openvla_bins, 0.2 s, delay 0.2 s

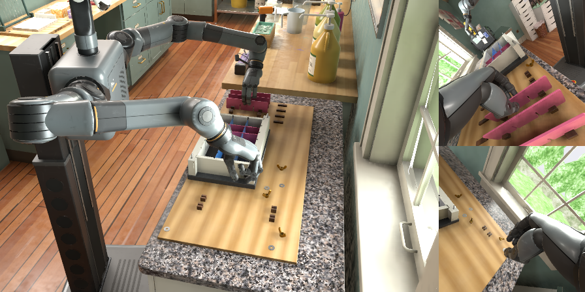R 57 75 1086, -1 83 55, 100 -4 7, 14, tips 17 32 124, 25 62 124, 6 62 125, -13 40 67. L 118 -193 1781, -3 89 45, 22 -43 87, 13, tips 16 -31 123, 25 -61 125, 6 -61 125, -13 -40 67. Base. Camera 874, 0 -84 -55

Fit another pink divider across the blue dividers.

128 128 128 128 128 128 39 128 128 128 128 128 128 128 128 128 128 128 128 128 128 128 128 128 128 2 128 127 128 128 130 128 128 130 128 128 128 128 128 128 128
